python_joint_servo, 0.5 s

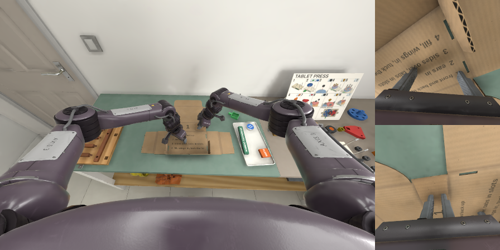R joints 74 17 -104 52 -53 11 43, 595 -77 23, 5 31 -95, -100 9 -3, 16. L joints 71 21 -100 77 -60 -17 107, 512 55 16, 14 -10 -99, 58 81 0, 88. Torso joints 812. Base. Head 0 54. Camera 122 0 694, 58 0 -81, 0 -100 0
right.servo_j([1.295, 0.296, -1.809, 0.909, -0.926, 0.199, 0.744])
right.gripper.move(0.016)
left.servo_j([1.236, 0.373, -1.743, 1.344, -1.044, -0.291, 1.862])
left.gripper.move(0.088)
torso.move(0.812)
base.move(0.000, 0.000, 0.000)
head.move(0.000, 0.948)

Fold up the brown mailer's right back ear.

right.servo_j([1.376, 0.429, -1.811, 1.040, -0.973, 0.231, 0.744])
right.gripper.move(0.063)
left.servo_j([1.215, 0.362, -1.760, 1.317, -1.010, -0.299, 1.843])
torso.move(0.811)
